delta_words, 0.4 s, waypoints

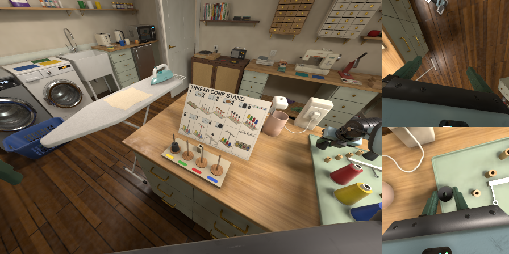R 684 495 427, 25 88 41, 86 -1 -50, 36. L -415 253 93, 0 100 0, -86 0 -51, 110. Base. Camera 564, 0 67 74, 100 0 0

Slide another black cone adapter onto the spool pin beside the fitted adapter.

R left 21 up 116 near 1 tipaway 0 close 36 L right 0 B500500500
